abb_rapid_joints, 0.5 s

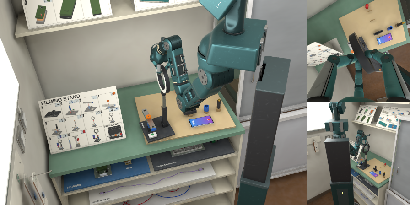R joints 43 31 127 13 -105 161, 425 -306 412, 15 -24 -96, -93 29 -22, 14, tips 0 -10 148, 22 13 153, -9 5 147. Torso joints 830. Base. Camera -135 1002 1375, 33 -70 -64, -93 -37 -7
MoveAbsJ [43.1,30.6,127.2,12.7,-104.9,161.0], vmax, fine, tool0;
g_MoveTo 14.1;
Set_thumb [0.0,-10.3,148.3];
Set_index [22.2,12.8,153.3];
Set_middle [-8.7,5.0,147.5];
Set_torso [829.9];
Set_base [0.0,0.0,0.0];

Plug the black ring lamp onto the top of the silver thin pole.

MoveAbsJ [40.8,30.1,126.6,9.3,-104.4,159.4], vmax, fine, tool0;
g_MoveTo 0.0;
Set_thumb [0.0,-4.6,145.1];
Set_index [-3.8,-1.2,138.8];
Set_middle [1.3,0.0,141.5];
Set_base [-0.1,0.0,0.0];
